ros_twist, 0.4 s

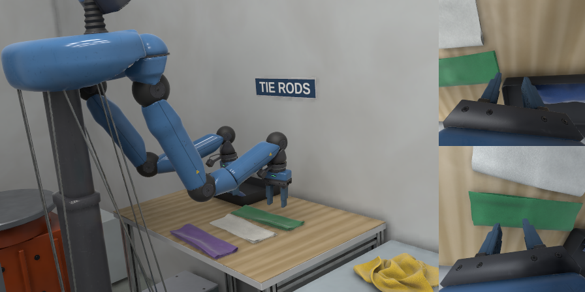R 509 -269 931, -2 8 -100, -34 94 8, 45. L 501 -29 930, -1 -7 -100, 28 96 -7, 44. Base. Camera -689 -1557 1544, 59 78 -22, 78 -61 -9

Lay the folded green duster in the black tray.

right_twist: {linear: {x: -0.025, y: -0.170, z: -0.016}, angular: {x: 0.03, y: 0.02, z: -0.58}}
right_gripper: {position: 0.042}
left_twist: {linear: {x: -0.028, y: -0.116, z: -0.015}, angular: {x: -0.02, y: 0.02, z: 0.62}}
left_gripper: {position: 0.041}
cmd_vel: {linear: {x: 0.000, y: 0.000}, angular: {z: 0.000}}
